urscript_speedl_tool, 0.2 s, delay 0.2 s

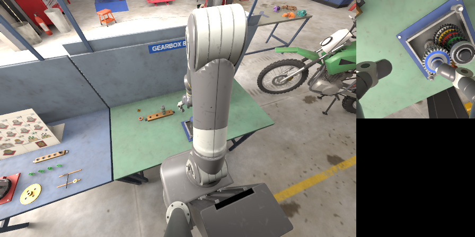R 80 703 506, 0 100 1, 96 0 -28, 67, tips 0 -47 172, 30 121 160, 0 43 173, -30 122 160. Base. Head -19 58. Camera 892, 0 84 54, 100 0 0

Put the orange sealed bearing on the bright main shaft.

speedl(in_tool([0.001, -0.227, 0.010, -0.02, 0.01, -0.70]), a=5)
rq_move(146)
set_thumb([0.000, 0.007, -0.007])
set_index([0.000, 0.000, 0.000])
set_middle([0.000, 0.000, 0.000])
set_ring([0.000, 0.007, -0.002])
set_base([0.000, 0.000, 0.00])
set_head([0.00, 0.00])
